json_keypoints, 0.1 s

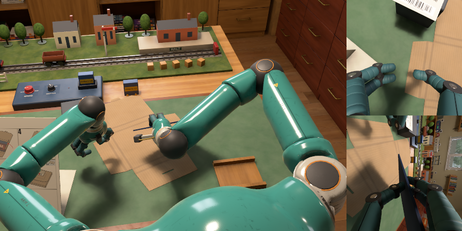R 533 -28 164, 86 -8 -51, 51 -4 86, 0, tips 0 -5 142, 12 9 146, -12 9 146. L 613 162 71, 35 4 -94, 28 -96 6, 31, tips 0 25 129, 12 -24 130, -12 -23 131. Base. Camera -270 212 920, 72 -26 -65, -35 -94 0
{"right": {"points": [430.1, -18.6, 225.1, 528.0, -27.2, 155.6, 538.1, -28.0, 172.8], "thumb": [0.0, -4.9, 142.3], "index": [11.5, 9.1, 145.8], "middle": [-11.5, 9.4, 146.3]}, "left": {"points": [570.6, 156.7, 183.4, 619.9, 137.2, 72.7, 605.5, 186.5, 69.6], "thumb": [0.0, 25.0, 129.5], "index": [11.5, -23.9, 130.4], "middle": [-11.5, -23.2, 130.8]}, "base": [0.0, 0.0, 0.000]}

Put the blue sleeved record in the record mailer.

{"right": {"points": [434.0, -26.3, 225.6, 531.9, -27.6, 155.6, 542.1, -27.6, 172.7], "thumb": [0.0, 20.7, 125.4], "index": [11.5, -14.0, 132.9], "middle": [-11.5, -11.3, 135.5]}, "left": {"points": [570.5, 156.7, 183.3, 619.9, 137.1, 72.6, 605.4, 186.7, 69.5], "thumb": [0.0, 24.8, 129.4], "index": [11.5, -24.3, 130.6], "middle": [-11.5, -23.2, 131.0]}}
